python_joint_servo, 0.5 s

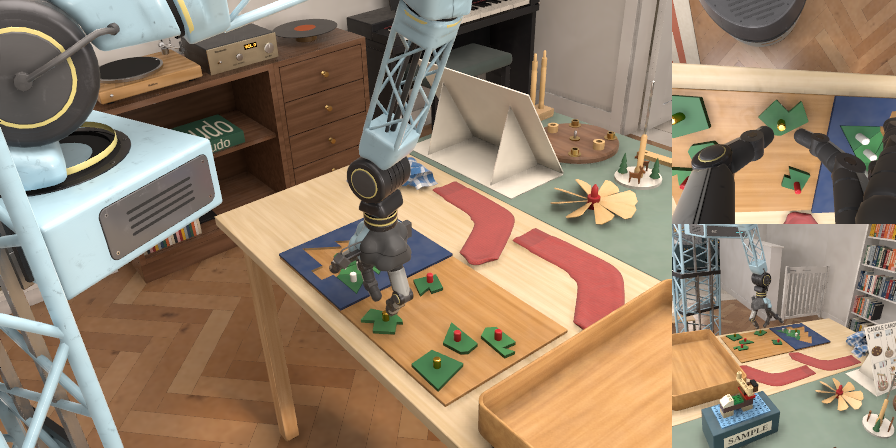R joints 28 76 22 111 -108 19 17, 574 -44 68, 3 5 -100, 35 94 6, 26, tips 0 -26 175, 30 124 157, 0 24 178, -30 125 157. Torso joints 851. Camera -253 -632 861, 66 55 -52, 59 -80 -9
arm.servo_j([0.485, 1.321, 0.389, 1.938, -1.880, 0.337, 0.297])
arm.gripper.move(0.026)
arm.move_thumb(0.000, -0.026, 0.175)
arm.move_index(0.030, 0.124, 0.157)
arm.move_middle(0.000, 0.024, 0.178)
arm.move_ring(-0.030, 0.125, 0.157)
torso.move(0.851)

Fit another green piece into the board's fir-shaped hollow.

arm.servo_j([0.483, 1.328, 0.387, 1.931, -1.881, 0.339, 0.295])
arm.gripper.move(0.027)
arm.move_thumb(0.000, -0.025, 0.175)
